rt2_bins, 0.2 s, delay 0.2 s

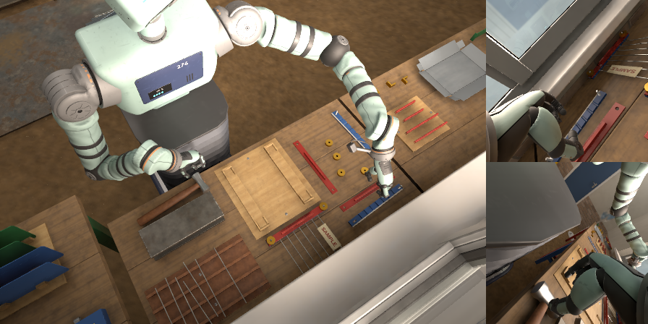R 277 -48 71, 18 2 -98, -8 100 0, 29, tips 12 11 105, 12 68 106, 5 37 62. L 615 386 80, 4 -6 -100, -99 14 -5, 19, tips 14 -17 90, 14 -62 91, 5 -37 62. Base. Camera 708 -135 1001, -37 22 -90, 52 85 0

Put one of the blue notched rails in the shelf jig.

0 128 128 128 128 128 128 164 128 128 128 128 128 128 128 128 128 135 131 109 131 131 141 193 128 128 128 128 128 128 128 128 128 128 128 128
